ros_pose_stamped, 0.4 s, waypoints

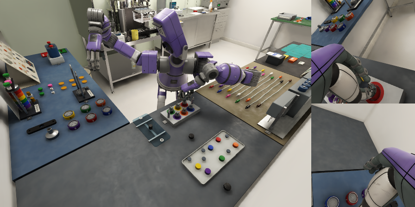R 402 -418 307, 0 0 -100, 100 0 0, 96, tips 15 -12 123, 21 106 124, 4 106 125, -13 107 122. L 374 52 76, 0 0 -100, -5 100 0, 11, tips 15 -34 124, 24 -59 125, 6 -62 125, -10 -43 56. Base. Camera 1146 -97 672, -77 -3 -64, -5 100 1
right_pose: {position: {x: 0.4022, y: -0.4178, z: 0.3070}, orientation: {x: -0.707, y: -0.707, z: 0.000, w: 0.000}}
right_gripper: {position: 0.0960}
right_thumb: {thumb_x: 0.0149, thumb_y: -0.0120, thumb_z: 0.1231}
right_index: {index_x: 0.0211, index_y: 0.1056, index_z: 0.1242}
right_middle: {middle_x: 0.0039, middle_y: 0.1063, middle_z: 0.1253}
right_ring: {ring_x: -0.0126, ring_y: 0.1067, ring_z: 0.1216}
left_pose: {position: {x: 0.3739, y: 0.0519, z: 0.0762}, orientation: {x: 0.024, y: -1.000, z: -0.002, w: 0.002}}
left_gripper: {position: 0.0110}
left_thumb: {thumb_x: 0.0154, thumb_y: -0.0343, thumb_z: 0.1239}
left_index: {index_x: 0.0235, index_y: -0.0585, index_z: 0.1248}
left_middle: {middle_x: 0.0063, middle_y: -0.0621, middle_z: 0.1248}
left_ring: {ring_x: -0.0102, ring_y: -0.0427, ring_z: 0.0561}
base: {forward: 0.0000, left: 0.0000, turn_left: 0.000}

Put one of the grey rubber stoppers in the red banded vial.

right_pose: {position: {x: 0.4022, y: -0.4179, z: 0.3070}, orientation: {x: -0.707, y: -0.707, z: 0.000, w: 0.000}}
left_pose: {position: {x: 0.3742, y: 0.0517, z: 0.0733}, orientation: {x: 0.024, y: -1.000, z: -0.003, w: -0.002}}
left_gripper: {position: 0.0000}
left_thumb: {thumb_x: 0.0159, thumb_y: -0.0396, thumb_z: 0.1226}
left_index: {index_x: 0.0235, index_y: -0.0560, index_z: 0.1245}
left_middle: {middle_x: 0.0063, middle_y: -0.0586, middle_z: 0.1237}
left_ring: {ring_x: -0.0102, ring_y: -0.0427, ring_z: 0.0560}
base: {forward: 0.0001, left: 0.0000, turn_left: 0.000}
